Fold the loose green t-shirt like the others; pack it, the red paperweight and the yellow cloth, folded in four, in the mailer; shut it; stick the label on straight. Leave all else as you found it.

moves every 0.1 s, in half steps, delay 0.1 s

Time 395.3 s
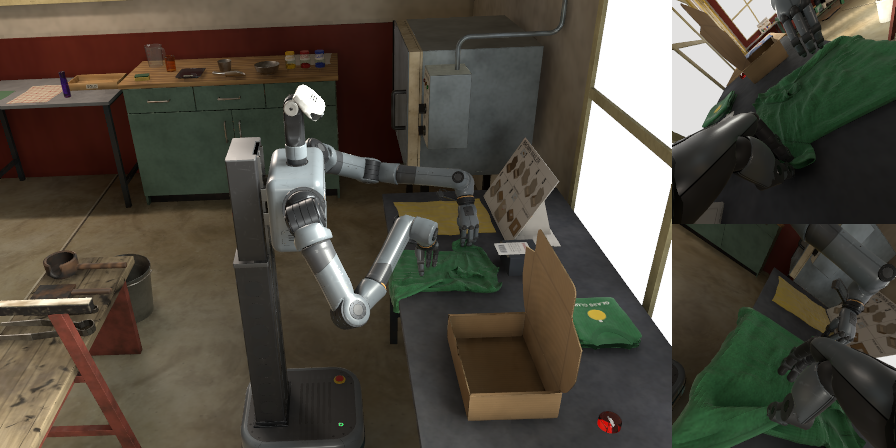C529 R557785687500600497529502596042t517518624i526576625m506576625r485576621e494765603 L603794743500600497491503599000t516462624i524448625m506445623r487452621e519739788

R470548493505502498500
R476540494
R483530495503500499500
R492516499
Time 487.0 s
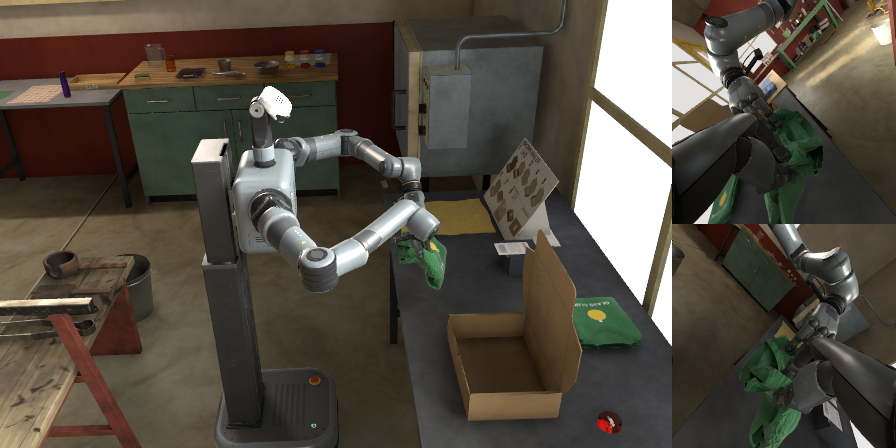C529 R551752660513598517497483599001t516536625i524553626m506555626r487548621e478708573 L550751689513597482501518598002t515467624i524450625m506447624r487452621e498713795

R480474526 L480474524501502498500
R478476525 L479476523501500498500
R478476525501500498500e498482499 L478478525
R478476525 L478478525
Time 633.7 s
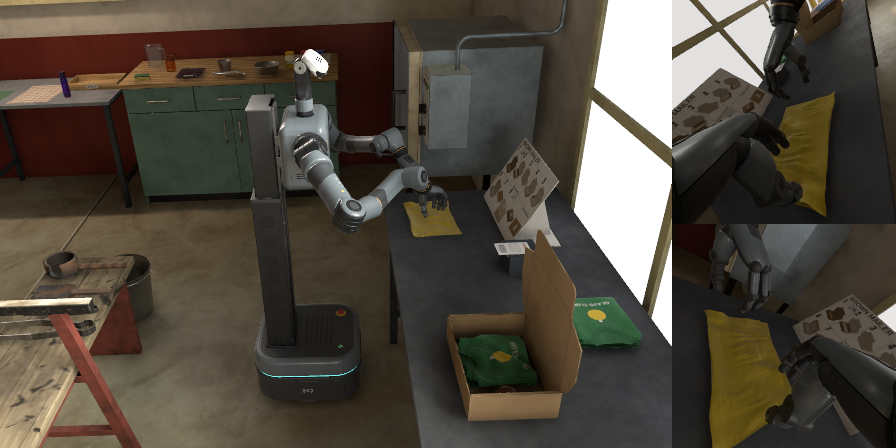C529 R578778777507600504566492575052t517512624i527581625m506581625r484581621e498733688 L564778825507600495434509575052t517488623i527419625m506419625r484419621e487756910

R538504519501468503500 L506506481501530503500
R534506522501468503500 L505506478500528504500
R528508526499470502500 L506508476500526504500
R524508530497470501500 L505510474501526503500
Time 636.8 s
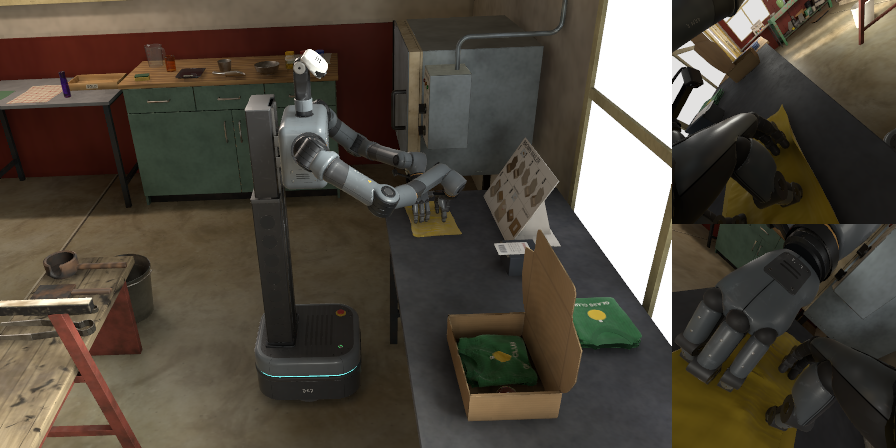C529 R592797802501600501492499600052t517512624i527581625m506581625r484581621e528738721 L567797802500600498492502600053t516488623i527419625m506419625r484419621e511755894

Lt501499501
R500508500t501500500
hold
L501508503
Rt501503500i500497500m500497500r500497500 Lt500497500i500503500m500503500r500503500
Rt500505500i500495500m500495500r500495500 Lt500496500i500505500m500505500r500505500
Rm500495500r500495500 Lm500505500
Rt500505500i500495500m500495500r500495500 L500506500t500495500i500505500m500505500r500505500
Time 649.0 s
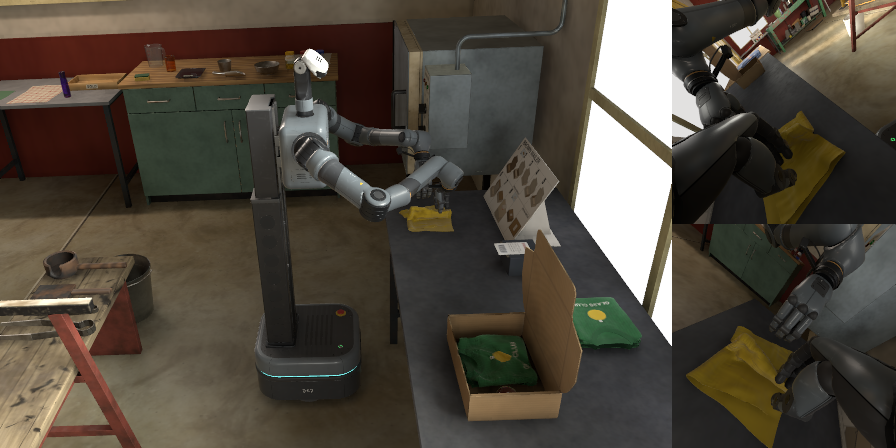C529 R585782785500600503498497600013t517532623i525560625m506562624r486561621e519732703 L573781818500600497496503600013t517468623i525440625m506439625r486439621e511747903

R479522504498504499500t500501500i500499500m500499500e487506490 L514524502503496499500t500498499i500502499m500502499
R478524505t500504499i500498499m500499500 L513524501t500498500i500501500m500501500
R481524504497502501500t501511497i500494498m500496499 L511524500500496500500
R484528502t500499501i500502501m500499501 L511526500m500499500
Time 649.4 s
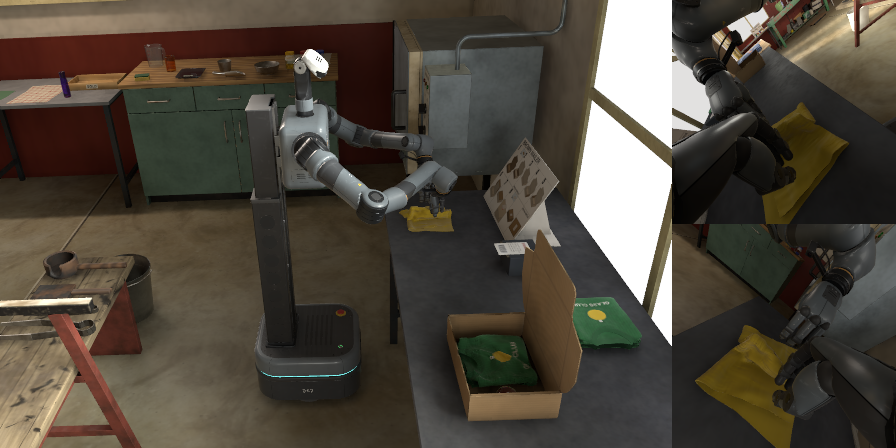C529 R582786786500600503500497600007t517535623i524557624m506560624r486560621e517733702 L575786818501600498494502600008t517466623i525441624m506441624r486440621e511748902

R490530502t500501500i500500501m500499500 L509528500
R493530501t499494502i500504501m500501501 L506530501
R495530502i500502500m500501500 L504530500
R496526500 L503526499
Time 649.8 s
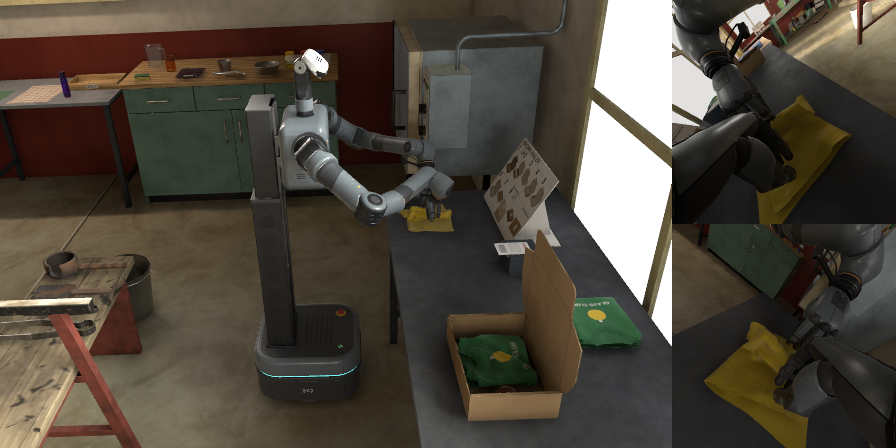C529 R579793786499600501501499600005t517537623i524557624m506558624r486560621e516736702 L577793818500600498492502600008t517466624i525441625m506441624r486440621e511750900

R497518501 L501518498
L500508500
L500502500
hold
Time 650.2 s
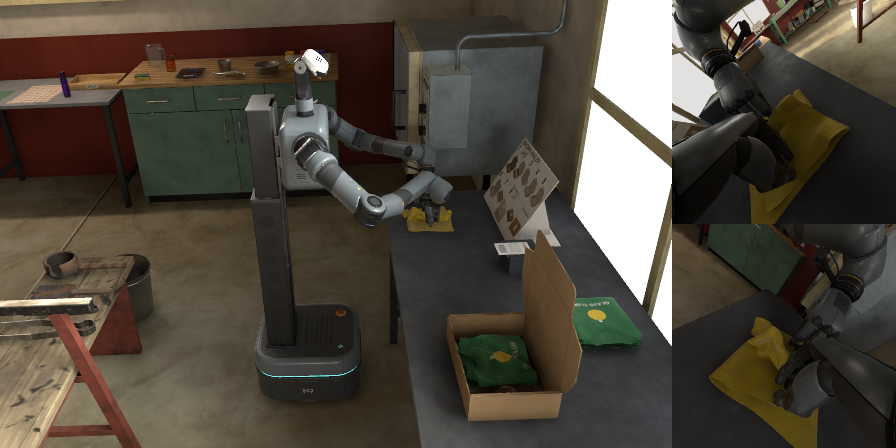C529 R578796787499600501501499600008t517535623i525559624m506559624r486560621e515737703 L578796818500600498492502600008t517466624i525441625m506440624r486440621e511751900

hold
hold
R500502500 L500500500
L500502500
R498504499 L500504500
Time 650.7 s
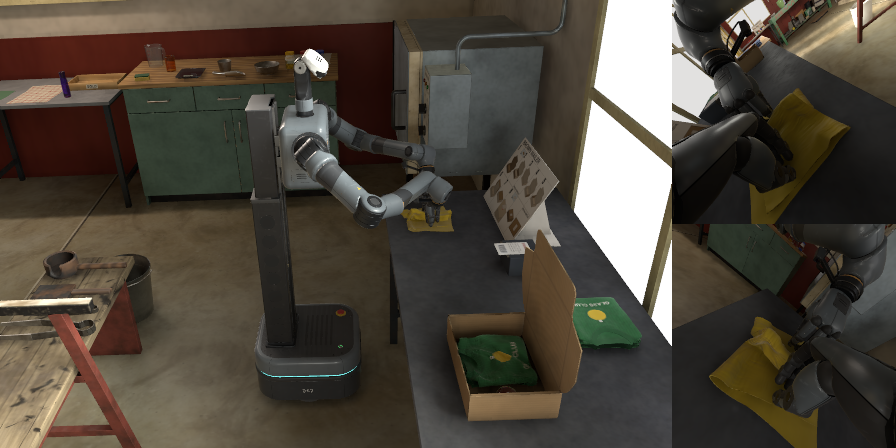C529 R578796787499600501501499600008t517535624i525559624m506559624r486560621e515737703 L578796818500600498492502600008t517466624i525441625m506440624r486440621e511751900

R498504499
R500504500 L498502499
hold
R500502500 L500502500
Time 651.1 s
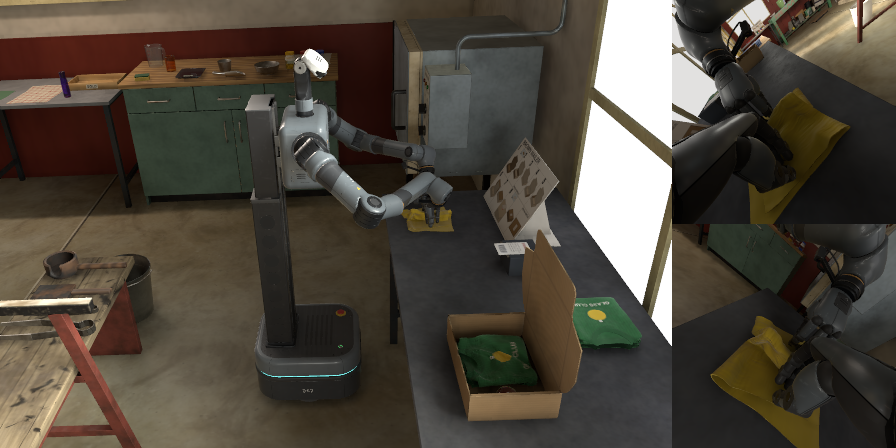C529 R578797787499600501501499600008t517535624i525559624m506559624r486560621e515738703 L578797818500600498492502600008t517465624i525441625m506440624r486440621e511751900

hold
Rt500499500 L500502500t500500499
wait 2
R501502498 L501502503
R501502494 L501502507500502500500
R500502489 L503502512t500499500i500501500r500504500
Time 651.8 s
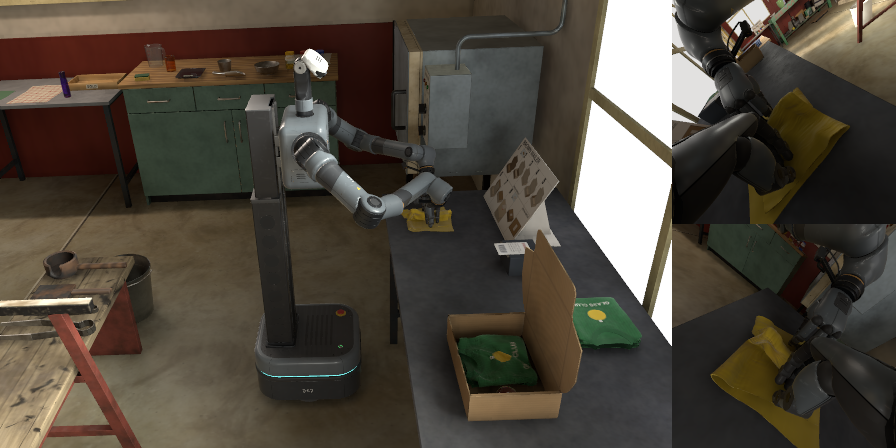C529 R578797787499600501501499600008t517535623i525559624m506559624r486560621e515738703 L578797818500600498492502600008t517465623i525441625m506440624r486440621e511751900

R500502485 L504502515502502501500t500495499i500504499m500501500r501506500
R500504485t500498501 L504504515502502501500t501492498i500506498m500502499
R500504485 L504504515500502500500t501493498m500503499
R500502485t500497501 L503502517500504500500t500497499
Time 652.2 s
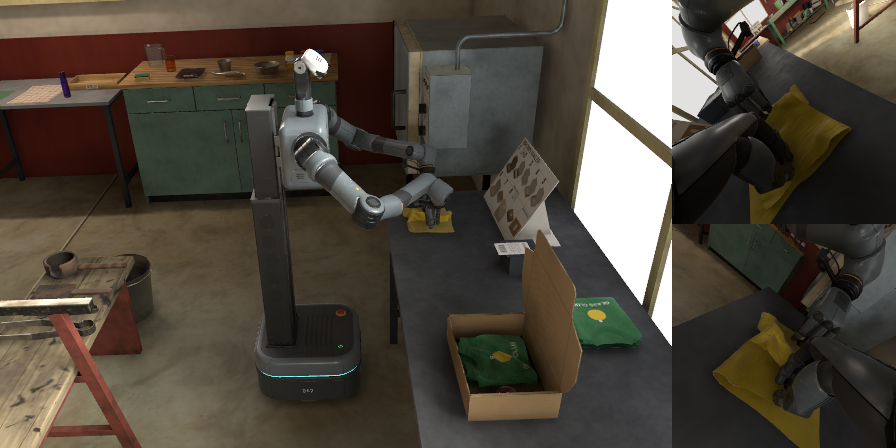C529 R578797784499600501501499600007t517536623i525559625m506559624r486560621e514737701 L578797821500600499494501600002t517461622i524444624m506441624r487445621e511750900

R500504485t500496501 L505502518t500501500i500500501m500501500r500501500
R500504485 L506502516t500503501i500499501
R501504483501502498500t500496501 L504502515500502500500
R501504483 L504504515500504500500t499503501i500499500r500501500
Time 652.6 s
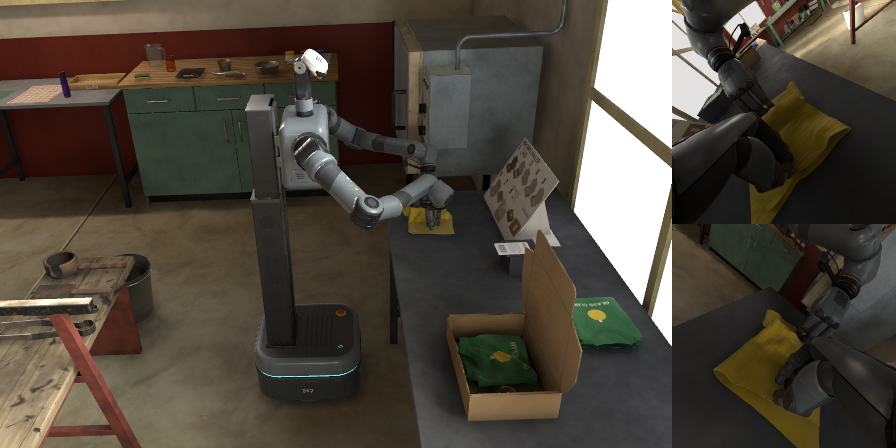C529 R578797781499600501501499600007t517536623i525559625m506559624r486560621e513737700 L579797824500600498496502600000t518460622i524445624m506442624r487447621e510750902

R501504483t500495501 L504504515
R501504483 L505504518502502501500t499503501
R500504485 L505504518502502501500m500499501
R500504485t499496501 L505504518500502500500t500503501i500499501
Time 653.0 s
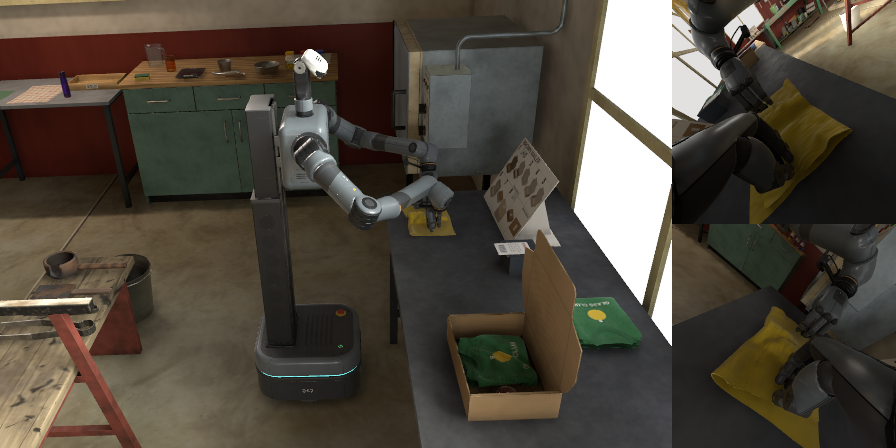C529 R578797777500600502501498600008t517534624i525559625m506559624r486560621e511736698 L580797828500600499498501600002t517462622i524444624m506442624r487448621e510749903

R500504485 L503504517500502500500
R501504483 L503504517502504501500
R501506483 L505504518m500501500
R502504486 L504504515i500502499
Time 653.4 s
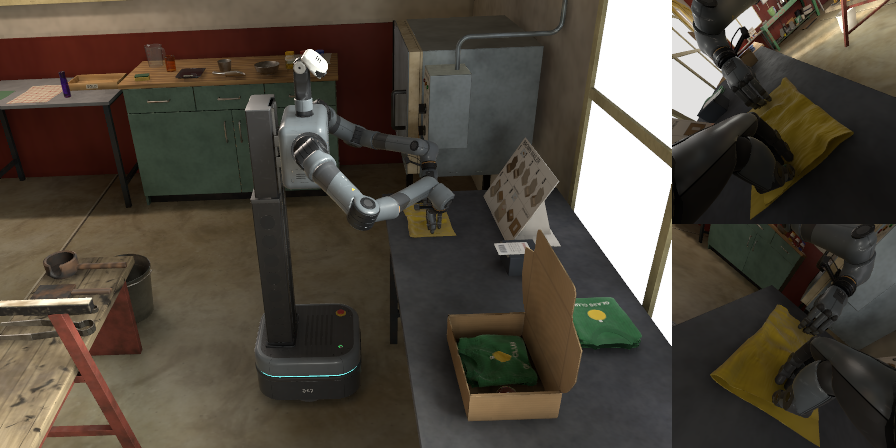C529 R578797774500600502501498600008t517535624i525559625m506559624r486560621e510736697 L580797830500600498500502600005t517463623i524442625m506441625r487448621e510748904

R500504489 L504504511500502500500r500501500
R501504494 L503504508
Rt499495501
L501504503
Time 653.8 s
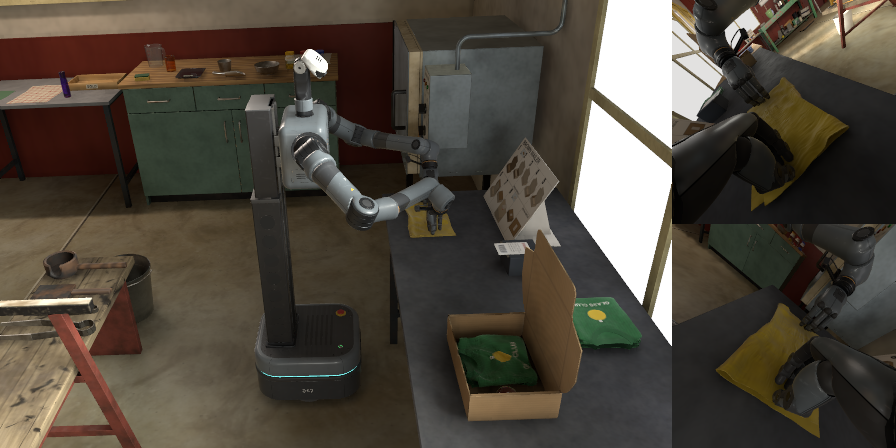C529 R578797772500600502501498600008t517535624i525559625m506559624r486560621e509735696 L581797832500600498501502600005t517464623i524443625m506442625r487448621e510747904

Rt499494501
Rt500492501i500502500m500502500r500502500 Li500501500
R503496499t500485500i501508500m500508500r499507500 L500496500502498501500t500506501i500496501m500495501r499493501
R503486499t500478500i501513500m500513500r499512500 L497486497t500516501i501485501m500486501r499485501
R505472502t500477499i502516500m500516500r499516500 L492476488500498500500t500522501i502480500m500478500r498475501
